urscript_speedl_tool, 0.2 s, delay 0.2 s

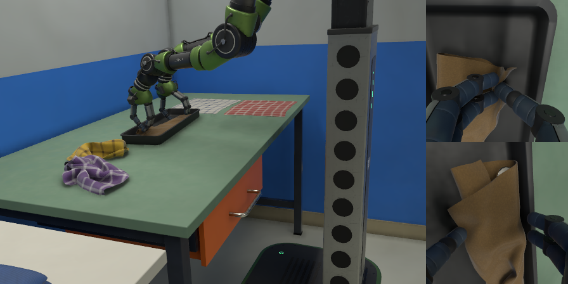R -163 366 1667, 37 91 -16, 85 -41 -34, 69, tips 0 -44 145, 12 43 146, -12 43 146. L -273 362 1468, 1 100 0, -93 0 37, 0, tips 0 6 145, 12 -6 147, -12 -5 147. Base. Camera 1204, -1 28 96, 100 5 0

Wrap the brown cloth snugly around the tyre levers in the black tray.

speedl(in_tool([-0.018, -0.030, -0.019, 0.00, 0.00, 0.00]), a=5) # right
rq_move(114) # right
set_thumb([0.000, 0.000, 0.000]) # right
set_index([0.000, 0.000, 0.000]) # right
set_middle([0.000, 0.000, 0.000]) # right
speedl(in_tool([0.024, -0.013, -0.041, 0.00, 0.00, 0.00]), a=5) # left
rq_move(254) # left
set_thumb([0.000, 0.000, 0.000]) # left
set_index([0.000, 0.000, 0.000]) # left
set_middle([0.000, 0.000, 0.000]) # left
set_base([0.000, 0.000, 0.00])
